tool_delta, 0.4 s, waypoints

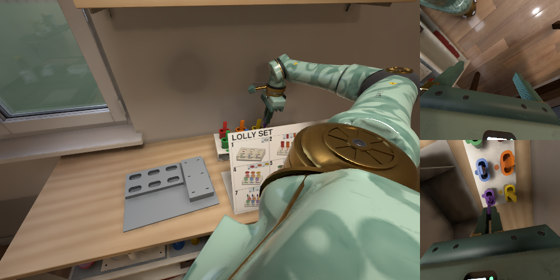R 239 418 579, 0 100 0, -12 0 99, 7. L -470 618 -274, 0 100 0, -58 0 -81, 110. Base. Head -54 43. Camera 1416, 0 68 73, 100 0 0

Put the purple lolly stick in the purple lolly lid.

R500499506500500500493 L499500500 B500500500 E504501
